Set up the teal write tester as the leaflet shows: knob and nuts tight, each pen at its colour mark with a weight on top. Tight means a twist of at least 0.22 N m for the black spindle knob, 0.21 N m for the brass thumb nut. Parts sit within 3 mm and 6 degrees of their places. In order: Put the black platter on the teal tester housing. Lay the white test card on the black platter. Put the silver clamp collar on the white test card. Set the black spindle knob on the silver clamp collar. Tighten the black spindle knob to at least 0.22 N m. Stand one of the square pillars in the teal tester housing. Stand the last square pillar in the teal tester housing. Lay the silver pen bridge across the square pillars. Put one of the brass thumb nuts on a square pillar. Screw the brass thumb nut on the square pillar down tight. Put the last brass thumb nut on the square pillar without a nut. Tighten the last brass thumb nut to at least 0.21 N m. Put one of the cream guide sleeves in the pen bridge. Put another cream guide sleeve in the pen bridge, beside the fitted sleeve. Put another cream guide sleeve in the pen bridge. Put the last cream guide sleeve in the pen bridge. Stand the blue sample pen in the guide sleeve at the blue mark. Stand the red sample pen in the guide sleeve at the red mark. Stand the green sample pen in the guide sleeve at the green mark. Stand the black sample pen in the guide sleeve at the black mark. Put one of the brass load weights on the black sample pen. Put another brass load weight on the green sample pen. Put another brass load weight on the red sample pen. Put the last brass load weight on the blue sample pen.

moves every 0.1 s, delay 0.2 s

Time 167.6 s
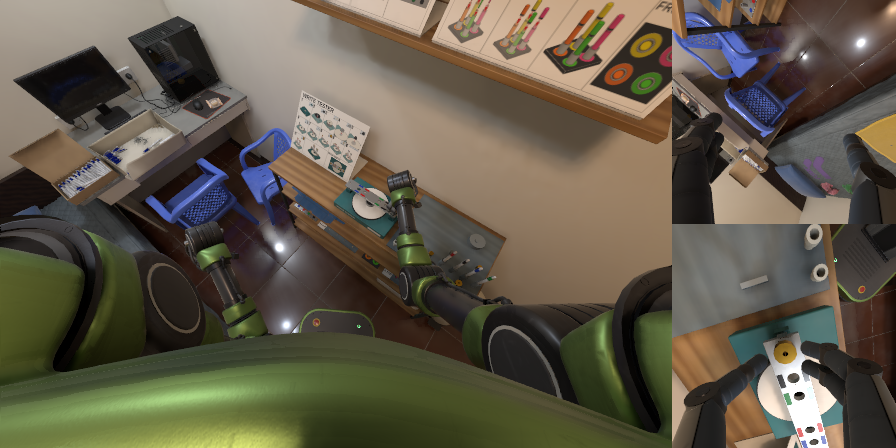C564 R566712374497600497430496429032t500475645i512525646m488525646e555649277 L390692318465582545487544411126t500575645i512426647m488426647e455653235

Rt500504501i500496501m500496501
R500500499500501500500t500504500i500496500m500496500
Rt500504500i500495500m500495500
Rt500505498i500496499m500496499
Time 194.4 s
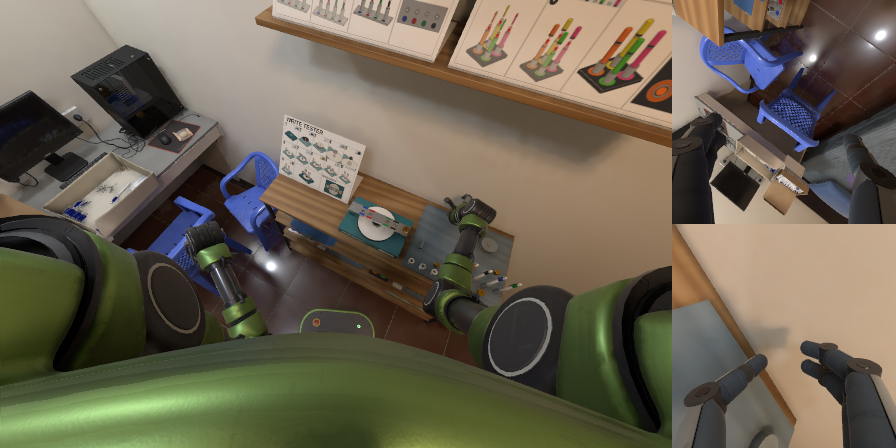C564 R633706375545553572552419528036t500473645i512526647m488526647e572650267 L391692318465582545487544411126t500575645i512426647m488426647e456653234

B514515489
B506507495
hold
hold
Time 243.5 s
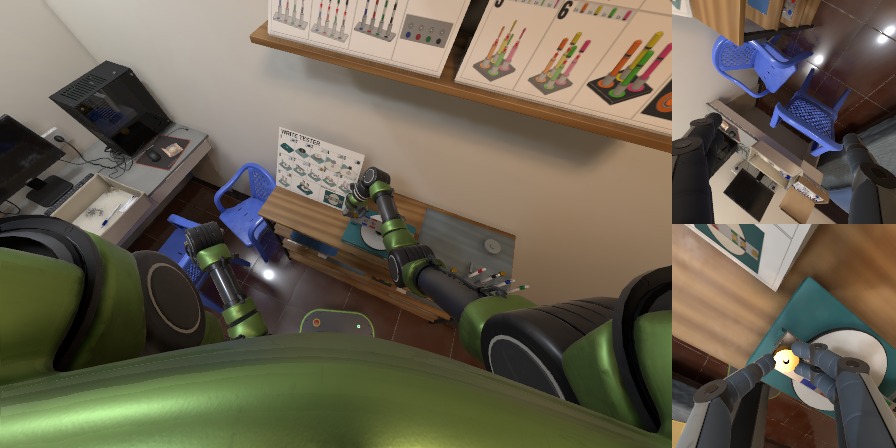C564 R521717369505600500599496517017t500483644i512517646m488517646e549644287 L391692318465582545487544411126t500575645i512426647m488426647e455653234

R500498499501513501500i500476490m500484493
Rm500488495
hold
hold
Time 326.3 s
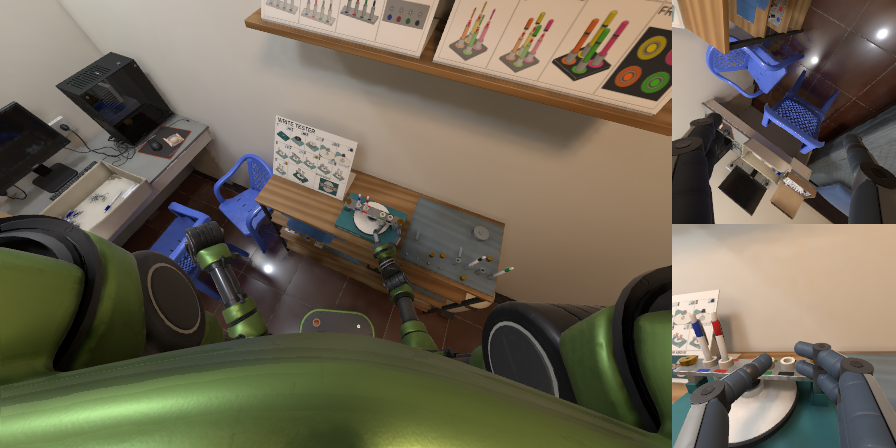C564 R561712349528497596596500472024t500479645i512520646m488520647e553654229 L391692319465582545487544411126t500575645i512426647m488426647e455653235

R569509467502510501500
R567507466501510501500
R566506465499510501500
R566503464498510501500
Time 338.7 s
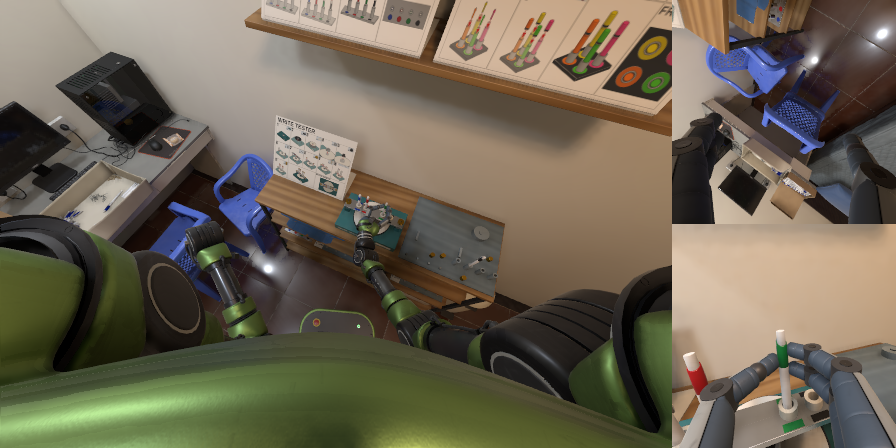C564 R551704369565499576576499435006t500488644i512510646m488510646e553655249 L391692318465582545487544411126t500575645i512426647m488426647e455653235

hold
hold
R501502500
R501503500
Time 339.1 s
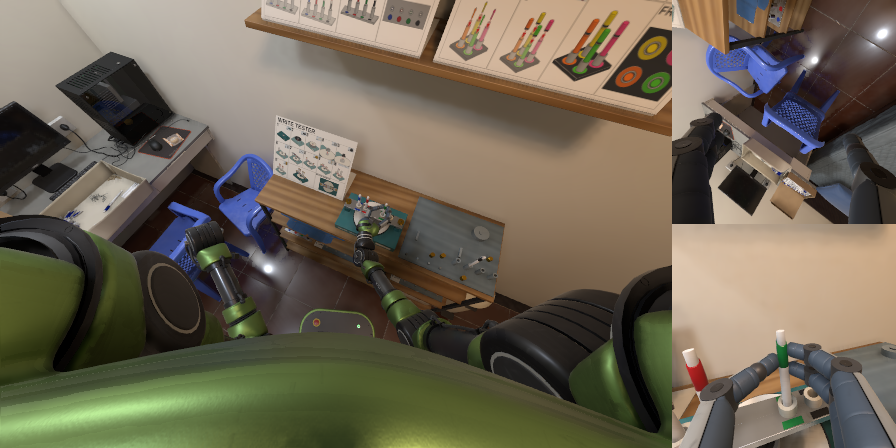C564 R551704369565499576576499435006t500488644i512510646m488510646e553655249 L391692318465582545487544411126t500575645i512426647m488426647e455653235

R501504500
R500503499t500511495i500490496m500489495
Rt500504499i500497499m500496499
R500501499500501501500t500499500i500501500m500501500
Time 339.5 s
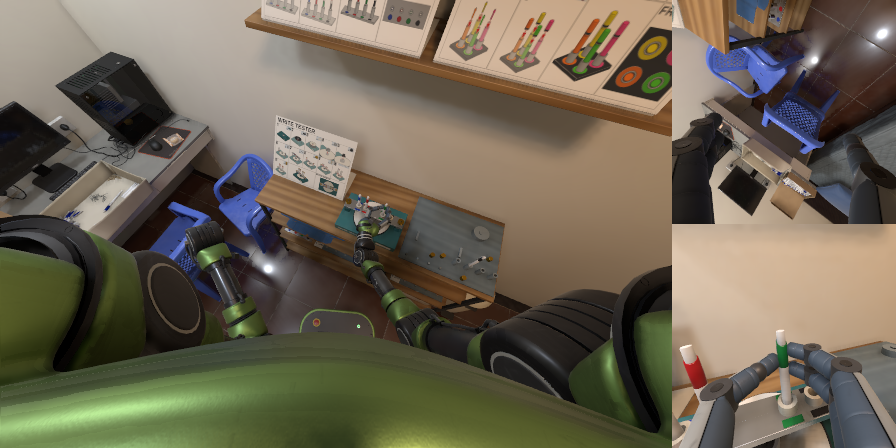C564 R551706369565499576576499435006t500487644i512510646m488510646e552655250 L391692318465582545487544411126t500575645i512426647m488426647e455653235

Rt500498500i500502500m500502500
R501500499t500497500i500503500m500503500
Rt500496500i500504500m500504500
hold
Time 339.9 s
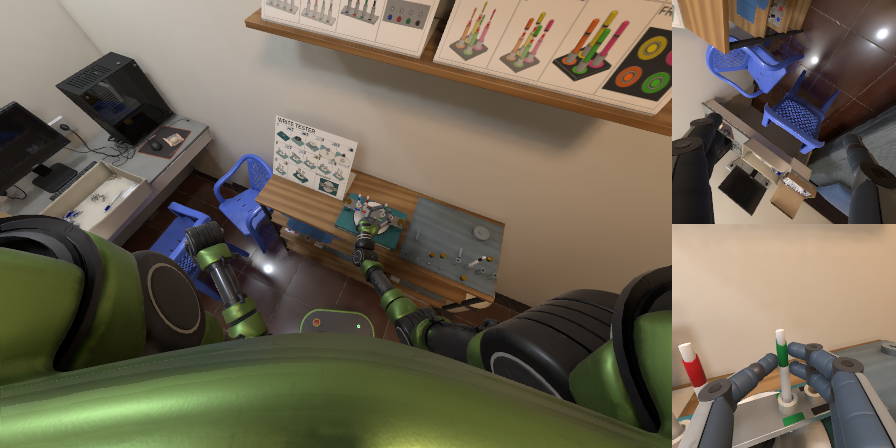C564 R551706369566499575575499434011t500485645i512513646m488512646e552655251 L391692318465582545487544411126t500575645i512426647m488426647e455653235

Ri500504500m500504500
Rt500498500i500503500m500504500
R496499494i500503500
R488500485
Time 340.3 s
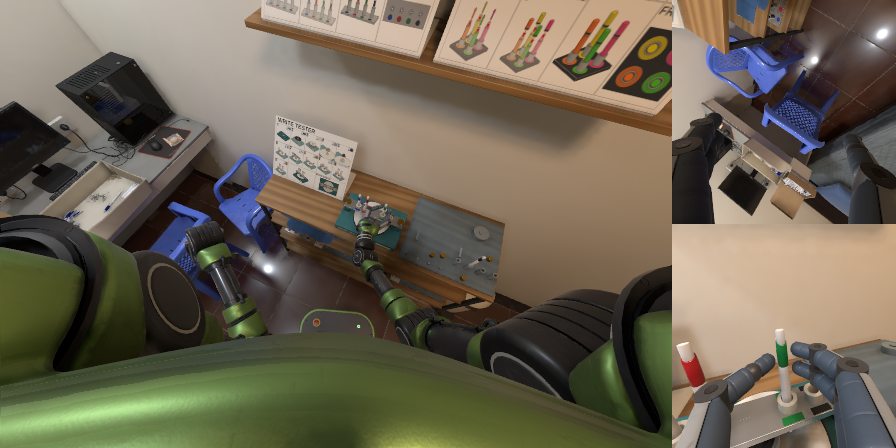C564 R551706369566499575575500434018t500482645i512517646m488517646e552655251 L391692318465582545487544411126t500575645i512426647m488426647e455653235

R483500475501503501500t500498501i500502501m500502501
R484501467502510504500
R494501465502522508500m500501500
R507502466502535512500i500501500
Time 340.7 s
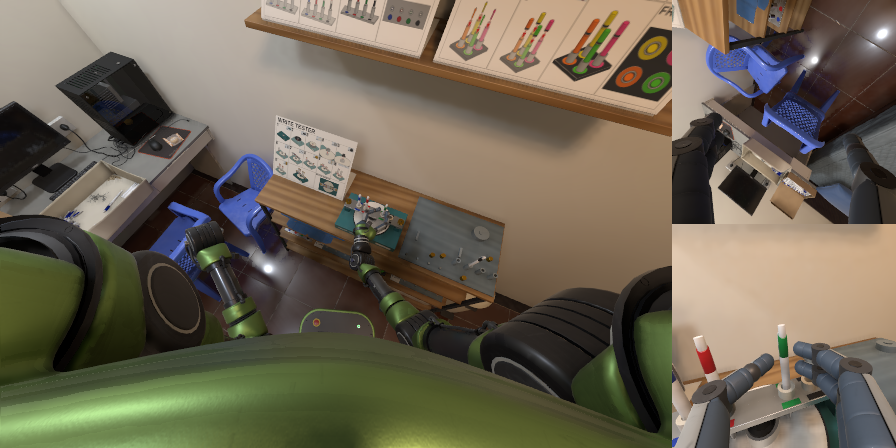C564 R546706362569500573573501431023t500480645i512519647m488519647e552655248 L391692318465582545487544411126t500575645i512426647m488426647e455653235

R518503470501545516500
R524504472500550518500
R528503474500552519500
R530503476500552520500
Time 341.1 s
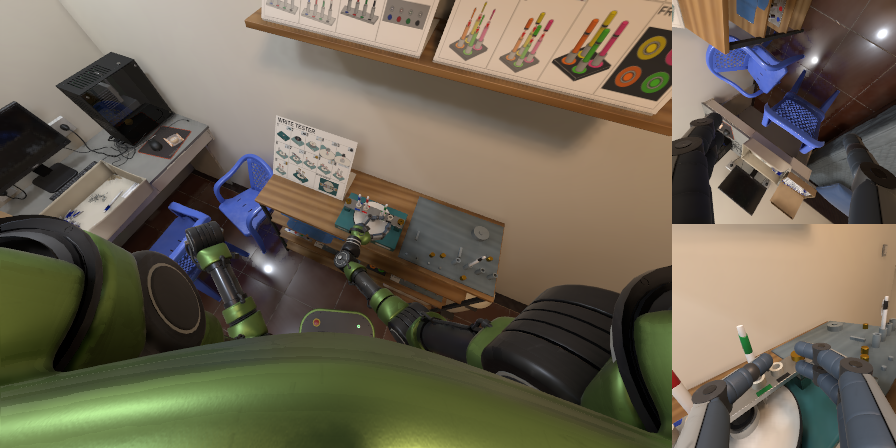C564 R551707352592512537535512407024t500479646i512520647m488520646e546654256 L391692319465582545487544411126t500575645i512426647m488426647e455653235

R531502478501553521500
R532502479502552522500
R533502480503552523500
R534504481504551523500
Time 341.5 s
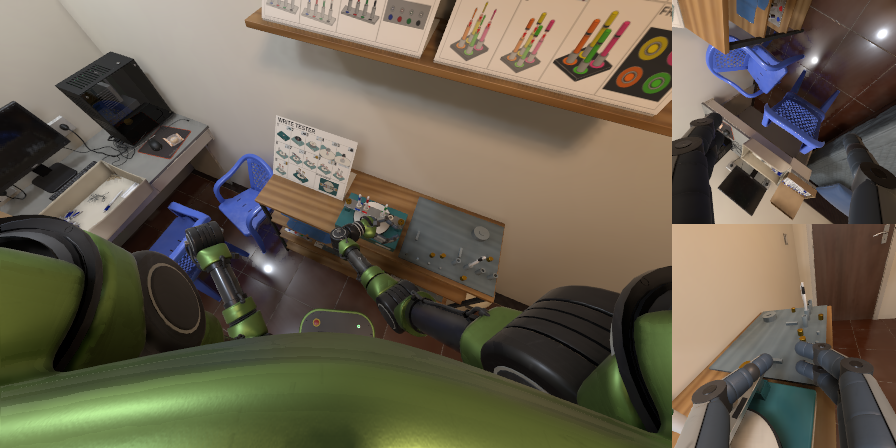C564 R563710341589537474467513406024t500479646i512520647m488520646e541650270 L391692318465582545487544411126t500575645i512426647m488426647e455653235

R534505483505551523500
R534507484506551523500
R534509485506551522500
R533511487506551521500
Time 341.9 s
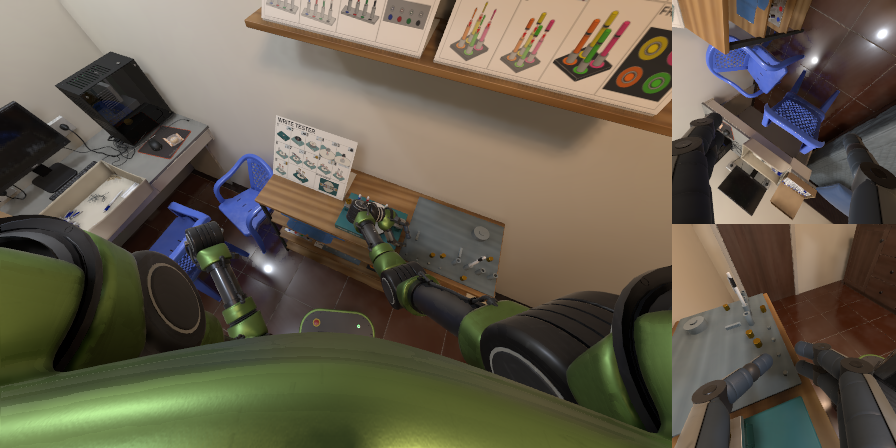C564 R573712334548559435419502441024t500479646i512520647m488520646e546646281 L391692318465582545487544411126t500575645i512426647m488426647e455653235

R532514487506551521500
R532515488506551520500
R531516487507551519500
R530516487508551518500
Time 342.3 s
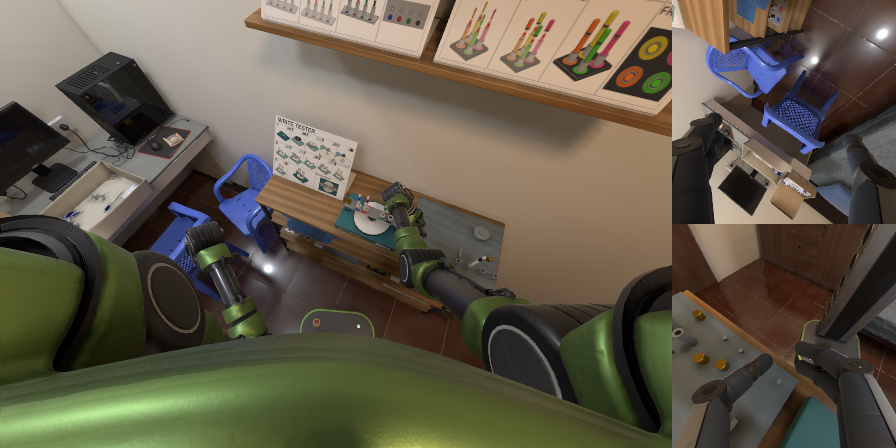C564 R581717330497568427402484489024t500479646i512520647m488520646e559642290 L391692318465582545487544411126t500575645i512426647m488426647e455653235

R529516486509551518500
R527515485511551517500
R526513484512551516500
R525511483512551515500
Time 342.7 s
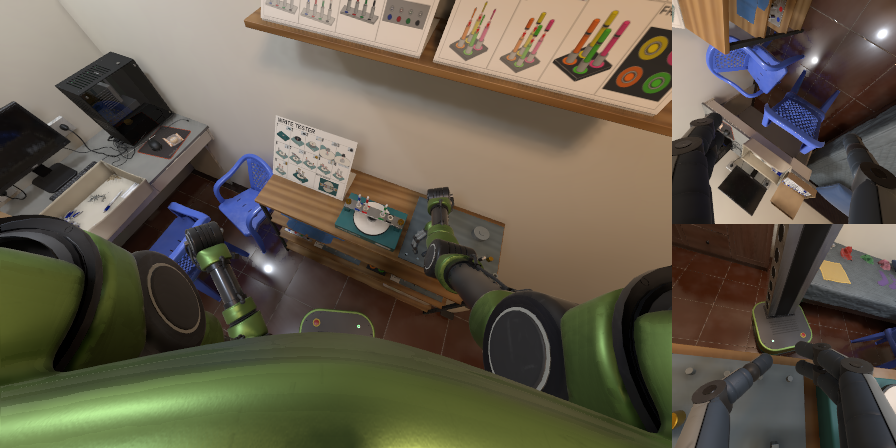C564 R589723327445568451417463542024t500479646i512520647m488520646e575640290 L390692318465582545487544411126t500575645i512426647m488426647e455653235

R524509482512551514500
R524506482511551513500
R523504481510550514500
R524502481509549515500
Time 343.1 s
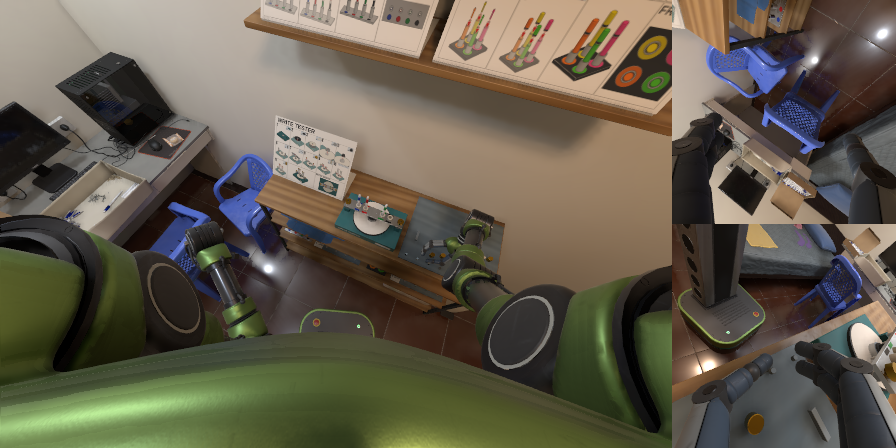C564 R597726322419557509468442575024t500479646i512520647m488520646e584644276 L390692318465582545487544411126t500575645i512426647m488426647e455653235

R525500481507548518500
R528498482505548520500
R530497482504548523500
R531496482504548525500
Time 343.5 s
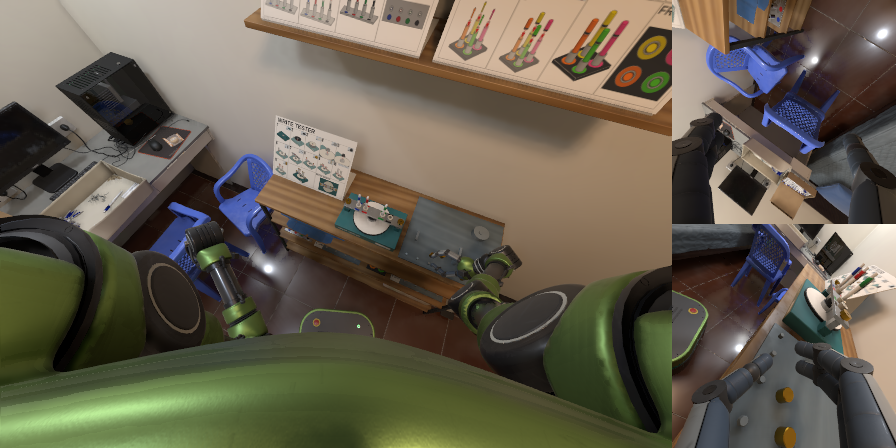C564 R606726318428538558524435573024t500479646i512520647m488520646e587647263 L390692318465582545487544411126t500575645i512426647m488426647e455653235

R532495482504547527500
R533493483504547528500
R534491483504546529500
R535489484505546529500
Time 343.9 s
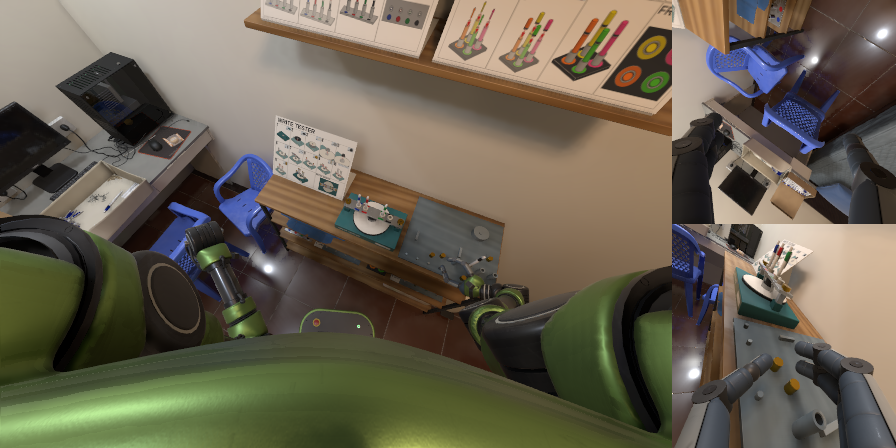C564 R617724314456519588570446547024t500479646i512520647m488520646e591647254 L390692319465582545487544411126t500575645i512426647m488426647e454653235

R537487484506545530500
R539485486506544532500
R537485489507538530500
R531486493506530526500
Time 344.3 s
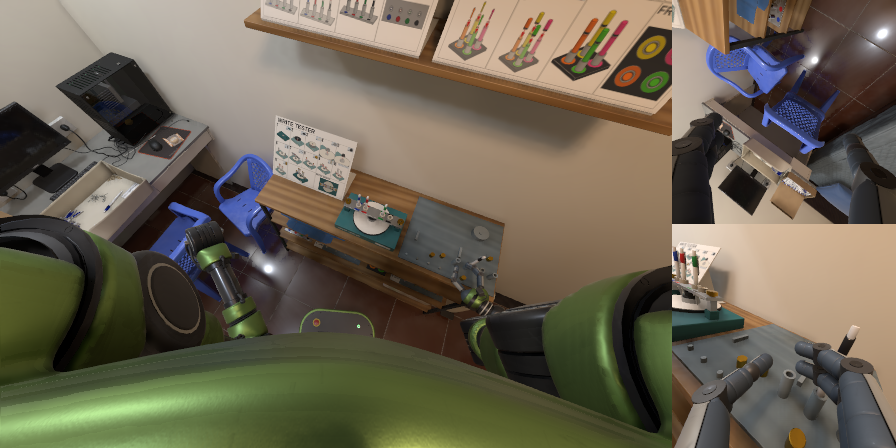C564 R630720309503507600597475499024t500479646i512520647m488520646e587649246 L390692319465582545487544411126t500575645i512426647m488426647e454653235

R522489496505521518500
hold
R504497499
hold
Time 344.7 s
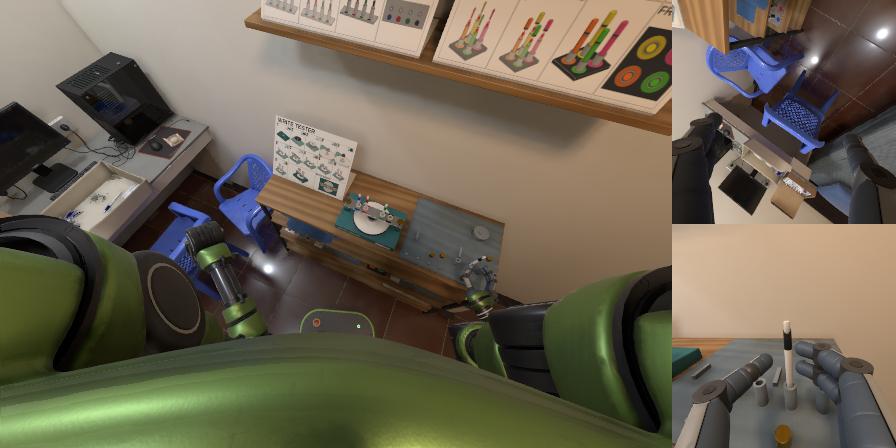C564 R640717307529506596596500471024t500479646i512520647m488520646e581652244 L390692319465582545487544411126t500575645i512426647m488426647e455653235

R500499500
R500499500500500500500
hold
hold
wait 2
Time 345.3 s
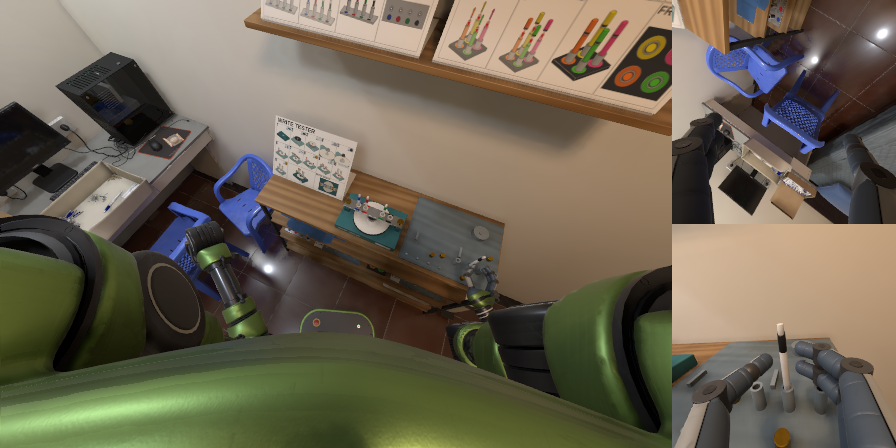C564 R640716307530505595595501470024t500479646i512520647m488520646e580652244 L390692319465582545487544411126t500575645i512426647m488426647e454653235

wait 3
R501501507501500499500
R502502515502500499500t500501500i500499500
R504501521t500504498i500497499m500497499
R505501521t500504500i500496500m500497500
R504500515500501500500t500505500i500495500m500496500
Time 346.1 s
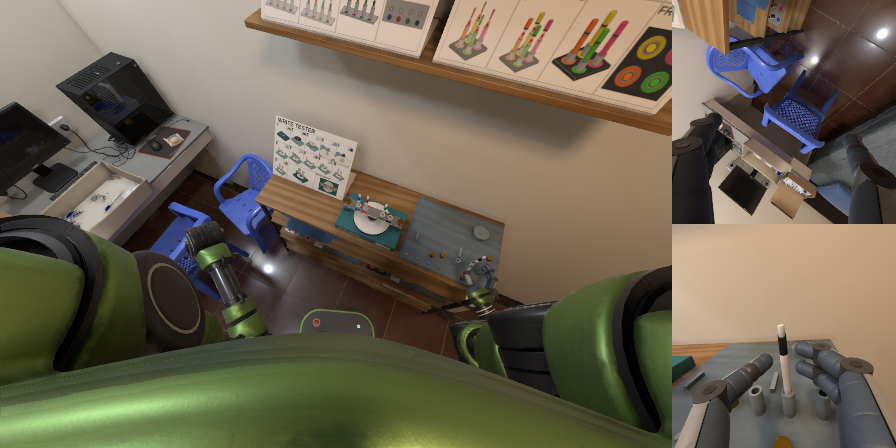C564 R641717312530503595595500470021t500481645i512519646m488519646e584650246 L390692319465582545487544411126t500575645i512426647m488426647e455653235

R502500508500502500500m500496501
Rt500504500i500495500m500496500
Rt500505500i500495500m500495500
Rt500503499i500497499m500497499
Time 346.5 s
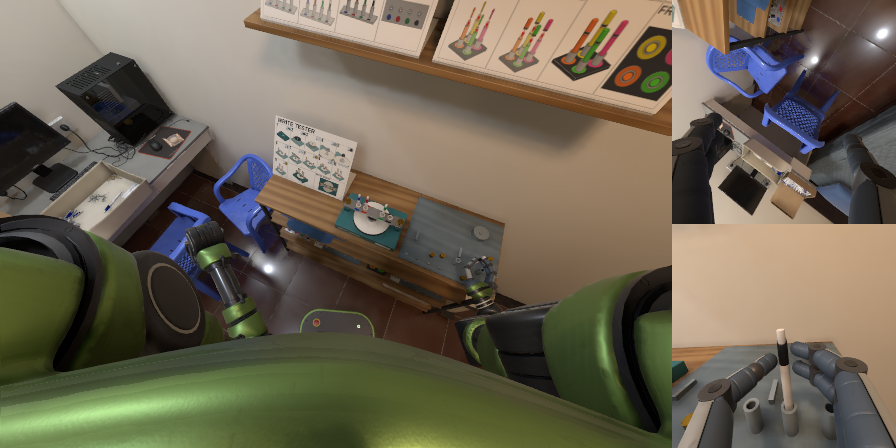C564 R642717315532504595595501468011t500486645i512514647m488514647e586650248 L390692318465582545487544411126t500575645i512426647m488426647e454653235

Rt500511495i500491496m500491496
Rt500518491i500486494m500486494
Ri500486494m500486494
Rt500517492i500486494m500486494
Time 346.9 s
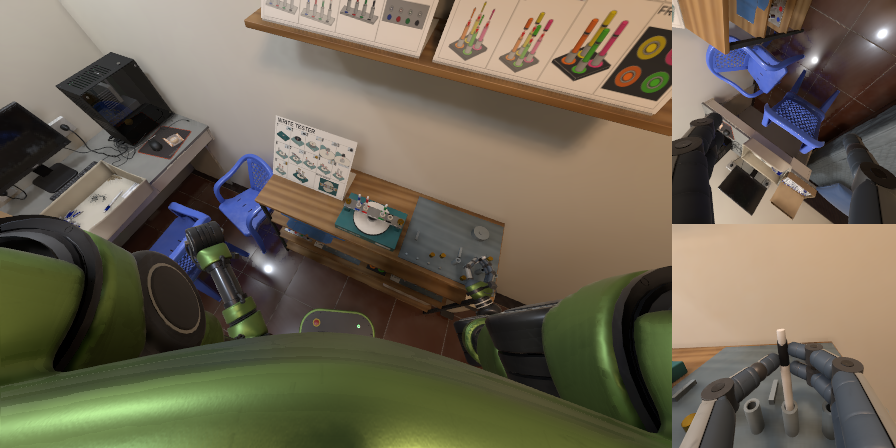C564 R642717315532504595595501468006t500489644i512512646m488512646e586650248 L390692319465582545487544411126t500575645i512426647m488426647e454653235

Ri500485494m500485494
R498499499
hold
hold
hold
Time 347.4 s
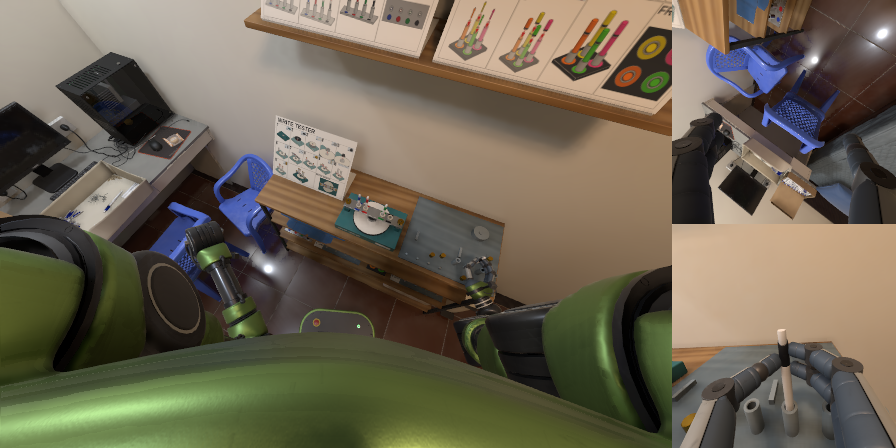C564 R642717315532504595595501468005t500489644i512512646m488512646e585650248 L390692319465582545487544411126t500575645i512426647m488426647e454653235

R500487500
R500474500t500515493i500486494m500486494
R498461501
R493456504501500499500
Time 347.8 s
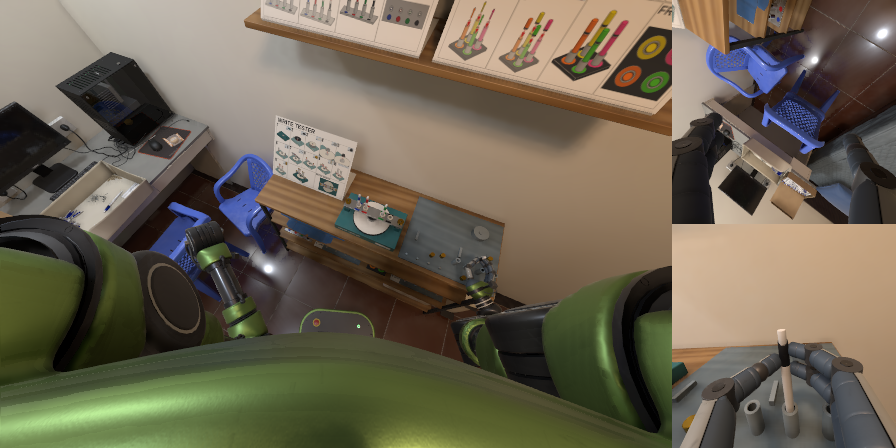C564 R642713316532504595595501468005t500489644i512512646m488512646e580652247 L390692318465582545487544411126t500575645i512426647m488426647e454653235

R479458514503499499500
R464464526504499499500
R450472538505499499500
R440478545505499499500
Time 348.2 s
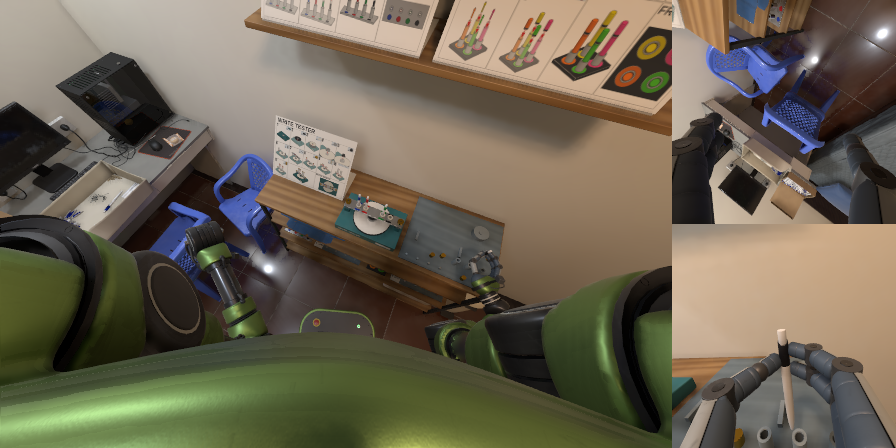C564 R637701320531502595595500469005t500489644i512512646m488512646e565655245 L390692319465582545487544411126t500575645i512426647m488426647e455653235

R435483548504498499500
R433485548504498499500
R432486547504497499500
R432487546504496500500
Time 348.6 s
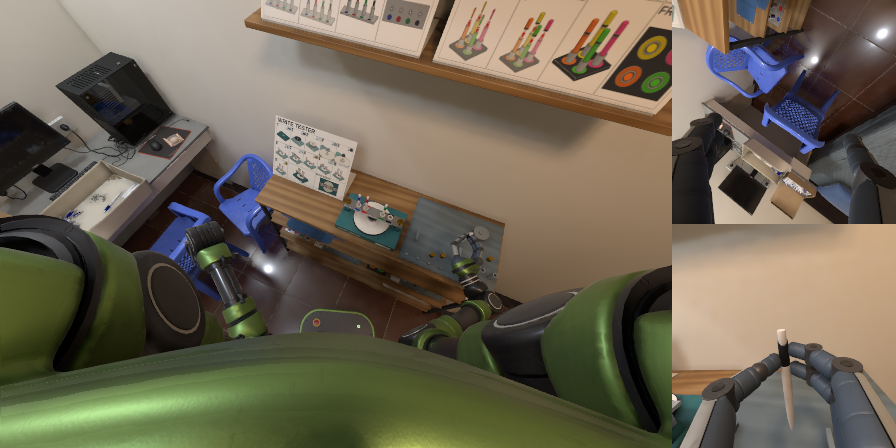C564 R617694336530498595595501470005t500489644i512512646m488512646e551655240 L391692318465582545487544411126t500575645i512426647m488426647e455653235

R431487545504495500500
R430487543
R428486538
R427485533499499500500
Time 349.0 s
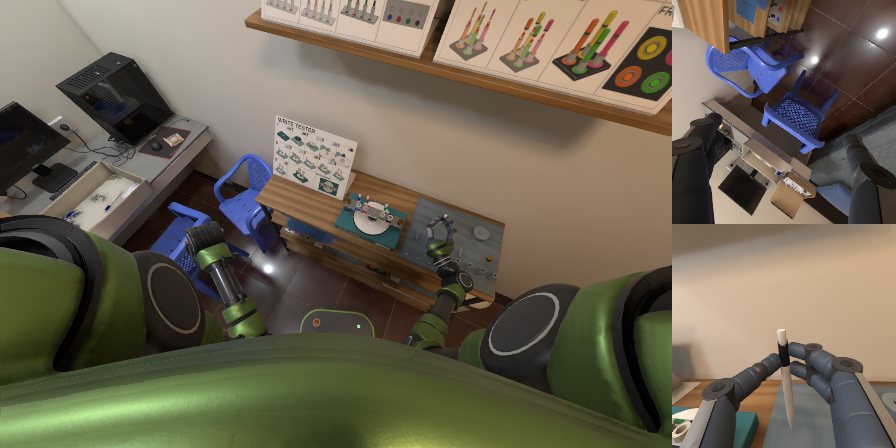C564 R592689353526494596597502474005t500489644i512512646m488512646e548654234 L391692319465582545487544411126t500575645i512426647m488426647e455653235

R427484526496501500500
R430485521494503500500
R439487515494504500500
R451490510495504500500
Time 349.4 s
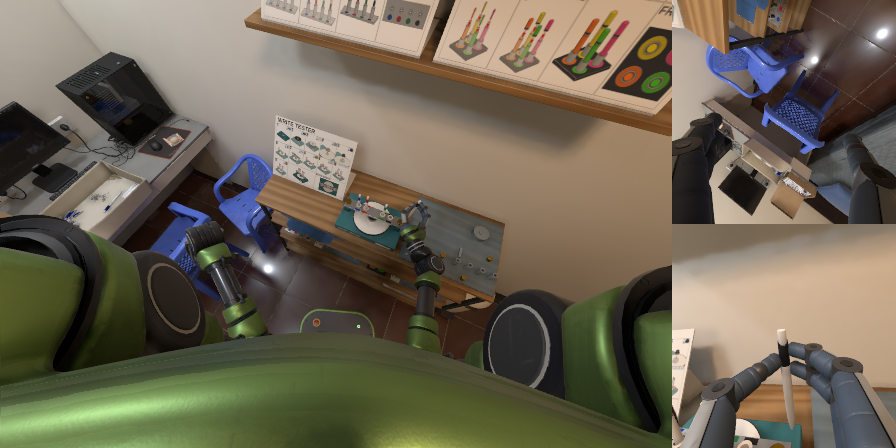C564 R571684362528497596596501472005t500489644i512512646m488512646e551654226 L391692318465582545487544411126t500575645i512426647m488426647e455653235

R469494505
hold
R495499501499500500500t500514494
R499500500
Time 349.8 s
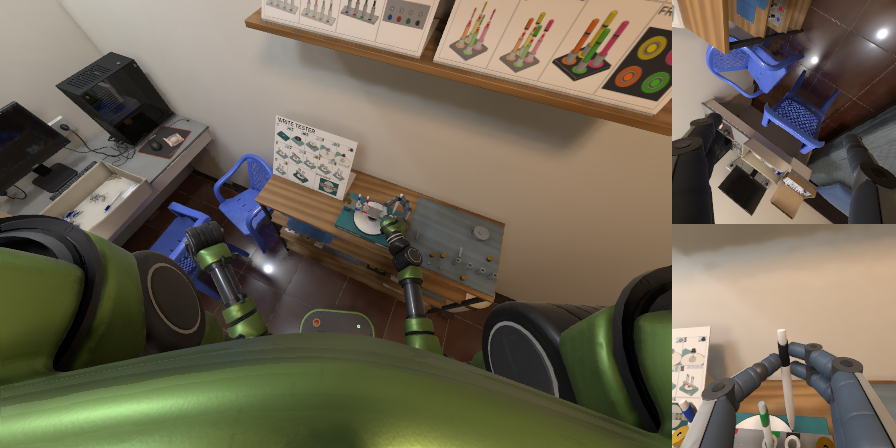C564 R558681365532501595595500468005t500489644i512512646m488512646e555653224 L391692319465582545487544411126t500575645i512426647m488426647e455653235

R500500499500499500500
R500500499
hold
hold
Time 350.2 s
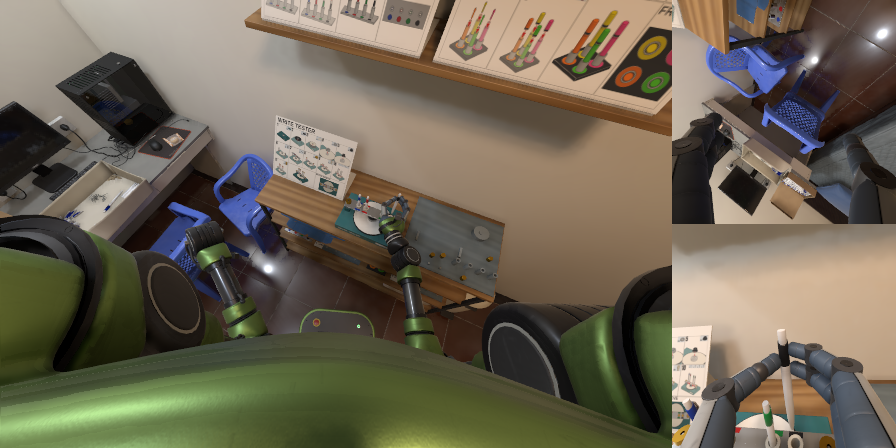C564 R558682365531502595595500469005t500489644i512512646m488512646e555653224 L391692319465582545487544411126t500575645i512426647m488426647e455653235

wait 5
R502509500
R503518500
R503527500501501500500
R502532499
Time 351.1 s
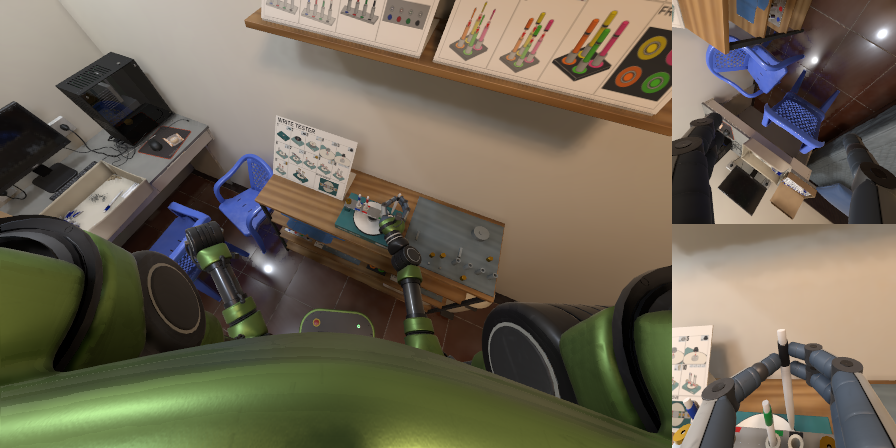C564 R558684365531502595595500469005t500489644i512512646m488512646e555654226 L391692319465582545487544411126t500575645i512426647m488426647e455653235

R501534499
R501533499
R501530498
R501526498
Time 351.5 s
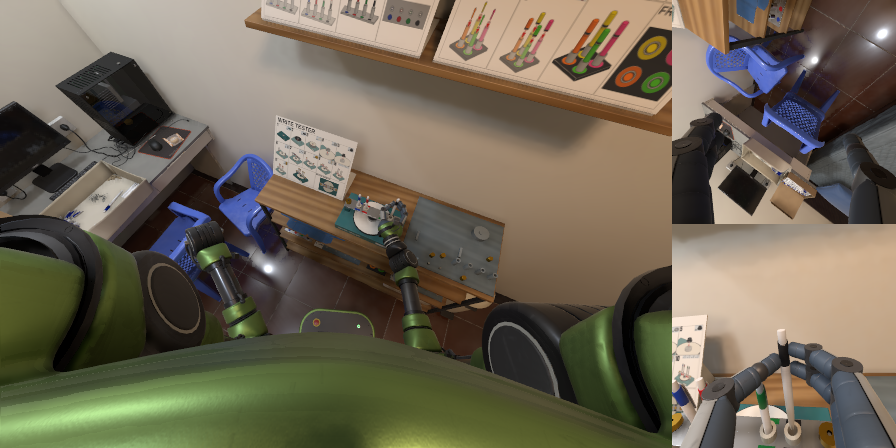C564 R559694365531501595595500469005t500489644i512512646m488512646e555654230 L391692318465582545487544411126t500575645i512426647m488426647e455653235

R500522498
R499517498
R499511498
hold
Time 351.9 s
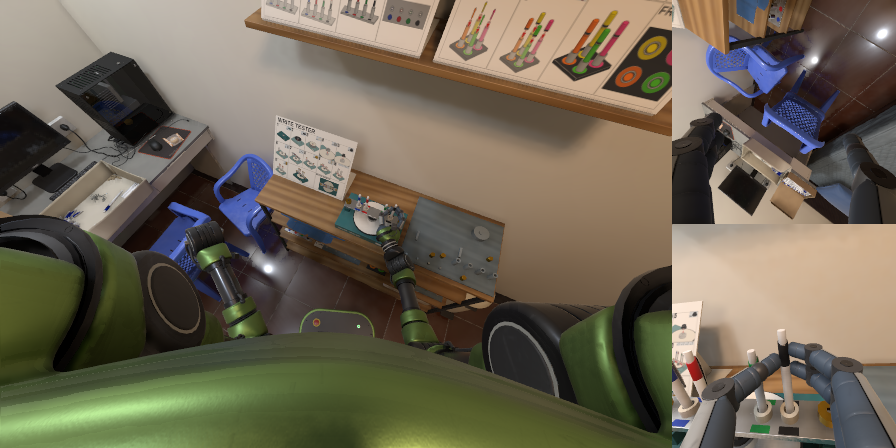C564 R559702365532501595595500468005t500489644i512512646m488512646e555655235 L391692318465582545487544411126t500575645i512426647m488426647e455653235

hold
R500500499
Rt500513494
hold
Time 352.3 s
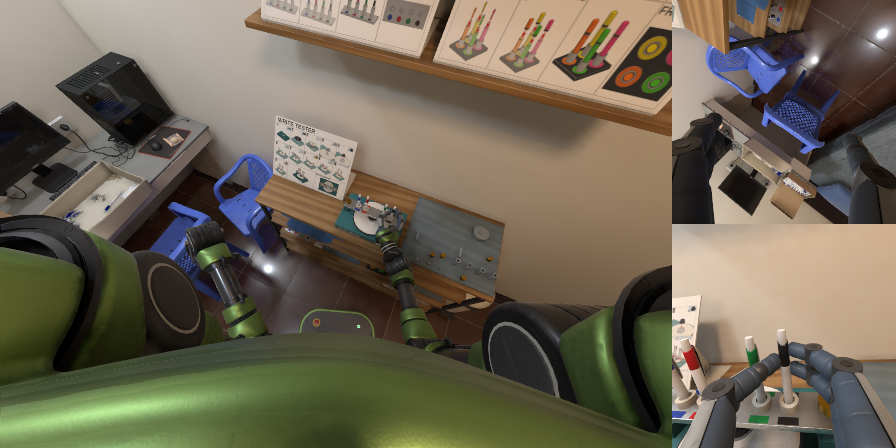C564 R559705365531501595595500469005t500489644i512511646m488512646e555655235 L391692319465582545487544411126t500575645i512426647m488426647e455653235

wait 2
R500501500500499499500
R499502500
R499503500
R499503499t500510496i500489495m500489495
R500502499t500503499i500496499m500496499
